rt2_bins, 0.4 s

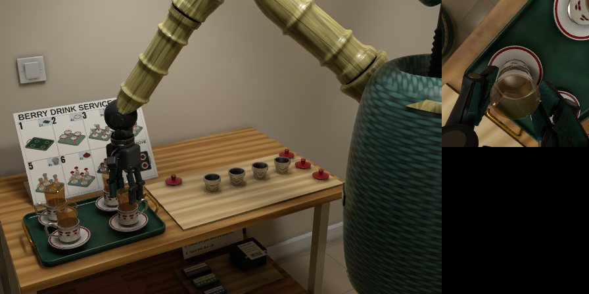R 778 -207 121, 1 0 -100, 94 -35 1, 56. Base. Camera 269 997 809, 18 -90 -39, -98 -19 0

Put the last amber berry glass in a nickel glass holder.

0 128 128 128 128 128 128 88 128 128 128
